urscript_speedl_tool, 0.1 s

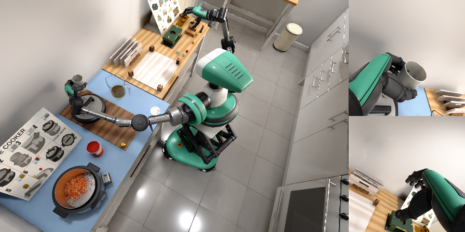R 190 761 1086, -45 86 23, -77 -50 40, 77, tips 15 1 124, 21 92 126, 4 93 125, -13 93 121, -27 93 108. L -449 945 674, 23 41 88, 97 1 -25, 49, tips 16 -12 124, 21 -75 126, 4 -77 125, -12 -76 122, -27 -71 109. Base. Camera 1986, 11 88 45, 99 -13 0

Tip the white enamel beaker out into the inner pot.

speedl(in_tool([0.000, 0.000, 0.000, 0.00, 0.00, 0.00]), a=5) # right
rq_move(53) # right
set_thumb([0.000, 0.000, 0.000]) # right
set_index([0.000, 0.000, 0.000]) # right
set_middle([0.000, 0.000, 0.000]) # right
set_ring([0.000, 0.000, 0.000]) # right
set_little([0.000, 0.000, 0.000]) # right
speedl(in_tool([-0.060, -0.022, 0.327, 0.00, 0.00, 0.00]), a=5) # left
rq_move(164) # left
set_thumb([0.000, 0.000, 0.000]) # left
set_index([0.000, 0.000, 0.000]) # left
set_middle([0.000, 0.000, 0.000]) # left
set_ring([0.000, 0.000, 0.000]) # left
set_little([0.000, 0.000, 0.000]) # left
set_base([0.000, 0.000, 0.00])
